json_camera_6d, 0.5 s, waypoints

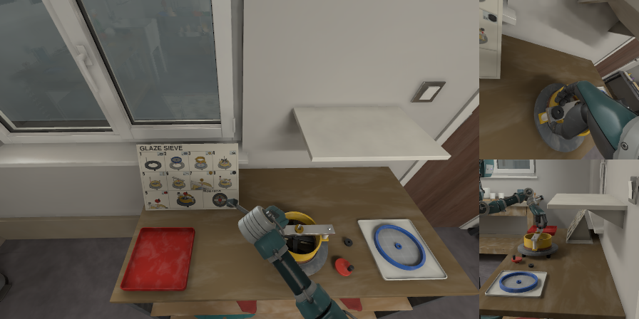R 98 236 715, -1 70 71, 65 -54 54, 40, tips 11 20 124, 24 74 125, 7 74 125, -10 41 62, -22 40 55. Base. Camera 821, 0 -71 -71
{"arm": {"position": [0.098, 0.236, 0.715], "rotation": [-0.762, -0.464, 0.451, 0.647, -0.541, 0.537], "gripper": 0.040, "thumb": [0.011, 0.020, 0.124], "index": [0.024, 0.074, 0.125], "middle": [0.007, 0.074, 0.125], "ring": [-0.010, 0.041, 0.062], "little": [-0.022, 0.040, 0.055]}, "base": [0.000, 0.000, 0.000]}

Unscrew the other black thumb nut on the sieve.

{"arm": {"position": [0.099, 0.237, 0.715], "rotation": [-0.745, -0.471, 0.471, 0.666, -0.533, 0.522], "gripper": 0.039, "thumb": [0.014, 0.020, 0.124], "index": [0.024, 0.074, 0.126], "middle": [0.007, 0.074, 0.125], "ring": [-0.010, 0.040, 0.065], "little": [-0.020, 0.039, 0.059]}, "base": [0.000, 0.000, 0.000]}
